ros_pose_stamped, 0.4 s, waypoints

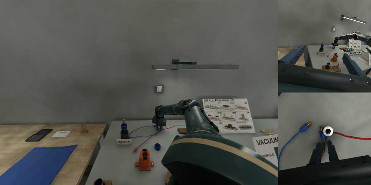R 375 -699 32, 4 -13 -99, -97 -26 -1, 18. L 383 111 400, 28 -96 -7, -96 -28 -3, 110. Base. Head -51 18. Camera 88 -72 592, 60 -74 -32, -78 -63 0
right_pose: {position: {x: 0.3746, y: -0.6986, z: 0.0320}, orientation: {x: 0.791, y: -0.607, z: 0.058, w: 0.040}}
right_gripper: {position: 0.0184}
left_pose: {position: {x: 0.3825, y: 0.1109, z: 0.3996}, orientation: {x: 0.578, y: -0.448, z: 0.551, w: 0.401}}
left_gripper: {position: 0.1100}
base: {forward: 0.0000, left: 0.0000, turn_left: 0.000}
head: {pan: -0.888, tilt: 0.321}

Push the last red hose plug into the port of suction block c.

right_pose: {position: {x: 0.3743, y: -0.6999, z: 0.0147}, orientation: {x: 0.791, y: -0.607, z: 0.059, w: 0.040}}
left_pose: {position: {x: 0.3826, y: 0.1109, z: 0.3993}, orientation: {x: 0.578, y: -0.448, z: 0.551, w: 0.402}}
base: {forward: 0.0001, left: -0.0001, turn_left: 0.000}
